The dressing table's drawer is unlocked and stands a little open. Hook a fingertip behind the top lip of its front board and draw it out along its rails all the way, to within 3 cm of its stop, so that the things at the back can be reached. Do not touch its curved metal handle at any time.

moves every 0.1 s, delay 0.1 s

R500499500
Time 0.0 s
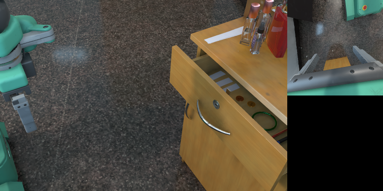C544 R432620362500600500453500588110e395505372

R505499503501503499500
R511500509502507499500
R521501518505514499500
R531503527507520498500
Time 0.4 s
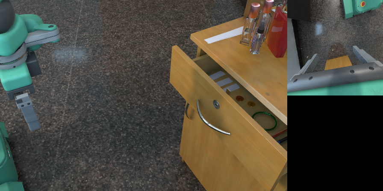C544 R435620365501600502460498592110e397506373

R539505534508524497500
R544505538508525497500
R546506540509525497500
R547507540509525496500
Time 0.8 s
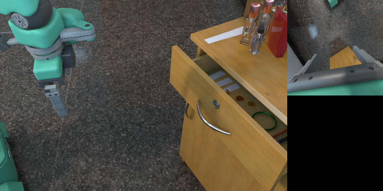C544 R455623381507599514498486599110e408514381

R548507539509525496500
R548507539509525496500
R548509538509525496500
R548508539508526496500
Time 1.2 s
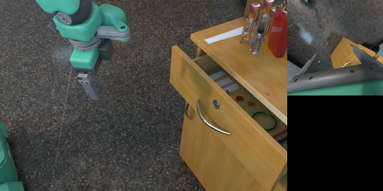C544 R472627396516597521529475593110e415521388

R549509538508526496500
R548510538509525496500
R548510537509526496500
R547511536508526496500
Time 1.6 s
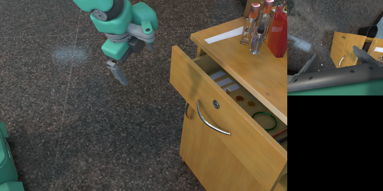C544 R493632412528593524559464573110e424532400

R541510532507524496500
R535508526506520496500
R526506520505514497500
R519504514503509497500
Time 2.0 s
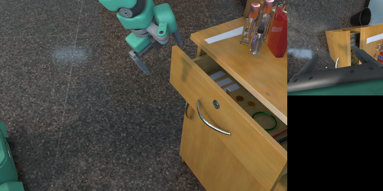C544 R509636424538590522576456547110e430545413

R511501508502505498500
hold
hold
hold
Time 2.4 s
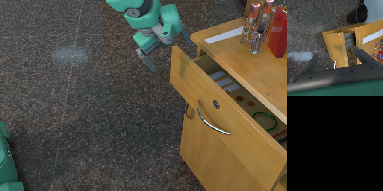C544 R513637427541588522578453541110e432551417

hold
hold
hold
R499497500
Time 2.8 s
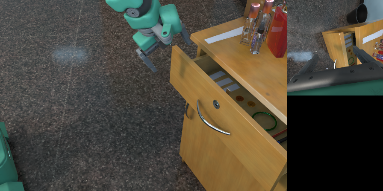C544 R513637427541588522578453541110e432551417

hold
hold
R500499499
hold
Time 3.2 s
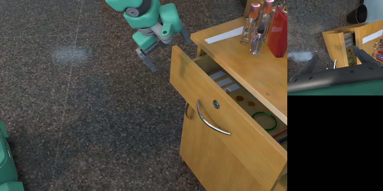C544 R513637427541588522578453541110e432550417

R500500500
R503505501
R507511502
R510517503
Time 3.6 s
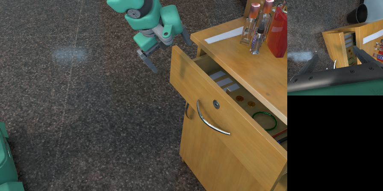C544 R515640428541589522578454541110e433555417

R511518504
R510522504
R511519504
R508518503e503528494
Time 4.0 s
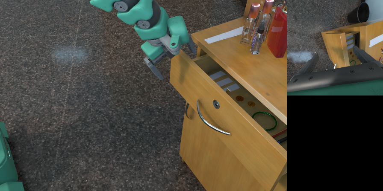C544 R519648429541589522578454542110e434567419

R505513501e502519492
R499504498499500500500e503499493
R490500494498500502500e501477494
R480496489498500504500e500465494
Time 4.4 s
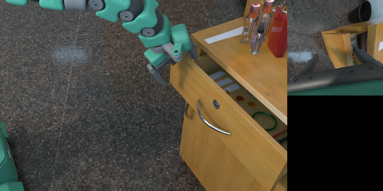C544 R520653430540589521579455542110e436575417

R474495486497500505500
R468495483496500507500
R463495481496500508500
R463496480496500509500
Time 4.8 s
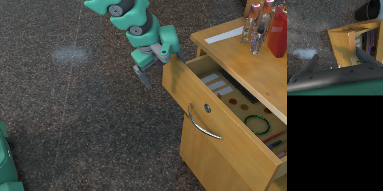C544 R507651423532593516583464544110e434556414

R462496480496500509500
R462496479496500509500
R463496480496500509500
R468497483496500508500
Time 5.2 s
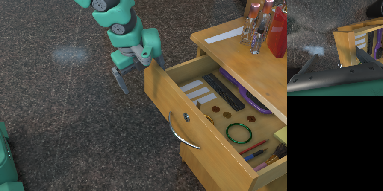C544 R492650415521597511586476545110e431548411

R473497486496500506500
R479498489497500505500
R486497492498499504500
hold
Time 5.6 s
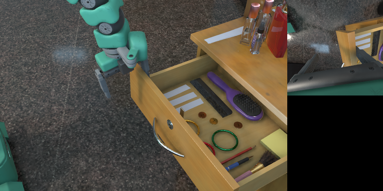C544 R482649410514599507587485546110e428542409

R497498498500500501500
hold
hold
R502493501
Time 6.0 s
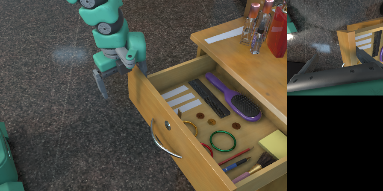C544 R481649409512599506587486547110e428541409

R504486502
R502475501
R498467499
R492459496
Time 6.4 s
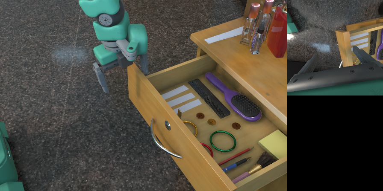C544 R482642410512599506587486547110e428538409

R487458493
R478460488
R472467485
R470472484
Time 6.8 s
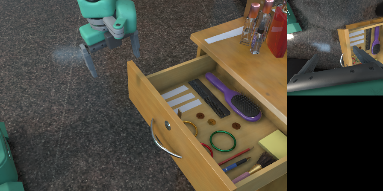C544 R475626406513599506587486547110e421522406

R475477485
R479483489
R486488492
R492493496
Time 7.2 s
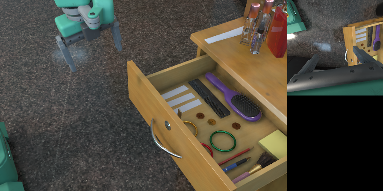C544 R465617401513599506587485546110e413510400

hold
hold
hold
hold
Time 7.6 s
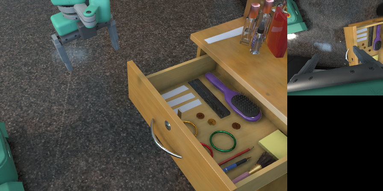C544 R464616400512599506587486547110e411508399

R499499500
hold
hold
hold
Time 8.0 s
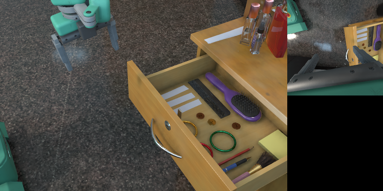C544 R464616400512599506587486547110e411508399

hold
hold
hold
hold
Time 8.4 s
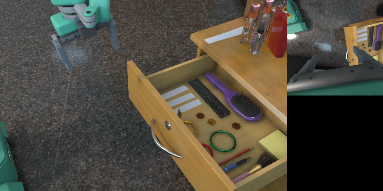C544 R464616400512599506587486547110e411508399

hold
hold
hold
hold
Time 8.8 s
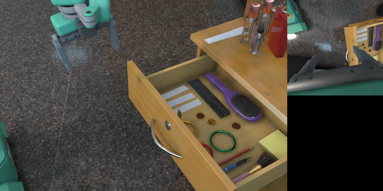C544 R464616400512599506587486547110e411508399

done
